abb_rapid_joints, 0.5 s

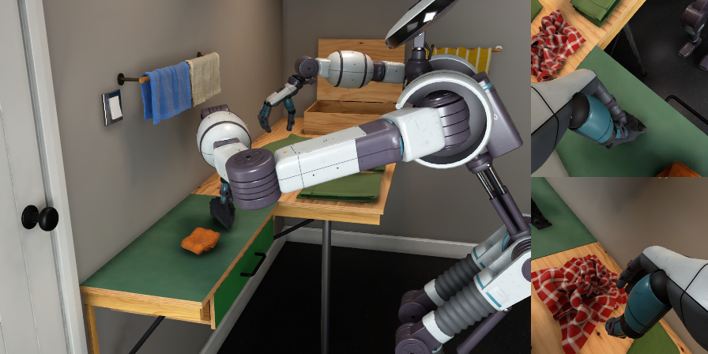R joints 101 84 -65 109 90 -59 0, 675 -464 981, -1 0 -100, 91 42 -1, 60, tips 21 17 153, 30 98 154, 6 98 154. L joints 106 33 -76 98 86 -89 -43, 702 66 873, 13 42 -90, 26 86 44, 0, tips 20 -46 154, 30 -65 155, 4 -60 153. Torso joints 376. Base. Camera 105 1658 1491, 27 -91 -31, -96 -28 -2
T_ROB_R: MoveAbsJ [101.1,83.8,-64.7,109.0,89.8,-59.0,-0.4], vmax, fine, tool0;
T_ROB_R: g_MoveTo 60.4;
T_ROB_R: Set_thumb [21.3,17.2,153.2];
T_ROB_R: Set_index [29.7,97.9,154.2];
T_ROB_R: Set_middle [6.1,98.2,154.1];
T_ROB_L: MoveAbsJ [106.2,32.7,-75.8,97.9,85.5,-89.2,-43.5], vmax, fine, tool0;
T_ROB_L: g_MoveTo 0.0;
T_ROB_L: Set_thumb [20.4,-46.2,154.1];
T_ROB_L: Set_index [29.5,-64.8,155.4];
T_ROB_L: Set_middle [3.6,-59.6,153.3];
Set_torso [375.7];
Set_base [0.0,0.0,0.0];

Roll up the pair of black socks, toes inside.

T_ROB_R: MoveAbsJ [101.0,83.8,-64.8,109.0,89.9,-58.8,-0.5], vmax, fine, tool0;
T_ROB_R: g_MoveTo 60.2;
T_ROB_R: Set_thumb [21.4,17.0,153.0];
T_ROB_R: Set_index [29.4,98.1,154.2];
T_ROB_R: Set_middle [6.1,98.0,154.1];
T_ROB_L: MoveAbsJ [111.5,25.3,-83.5,95.4,78.0,-98.0,-31.6], vmax, fine, tool0;
T_ROB_L: Set_thumb [26.1,-84.3,136.8];
T_ROB_L: Set_index [28.5,-38.2,142.7];
T_ROB_L: Set_middle [6.5,-50.4,148.1];
Set_torso [376.5];
Set_base [0.0,-0.2,0.0];
